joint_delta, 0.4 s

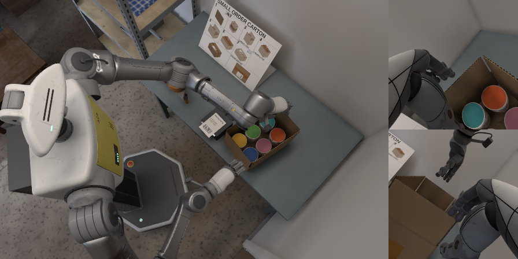R joints 2 43 -48 119 -34 -33 69, 520 -145 212, 52 23 -82, 76 33 57, 48, tips 13 17 134, 24 82 136, 6 81 135, -11 81 131. L joints 54 14 -51 77 17 -84 66, 748 13 258, -2 1 -100, -99 -13 2, 104, tips 9 10 133, 25 -108 136, 6 -113 135, -11 -114 131. Torso joints 902. Base. Camera 389 -329 1374, 1 32 -95, 96 -25 -7

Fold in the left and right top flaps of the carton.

R477439490490439456501487t501506500i501492500m500492500r500492500 L503495500450472526532500t500500500i500495498m500500500r500500500 B500500500
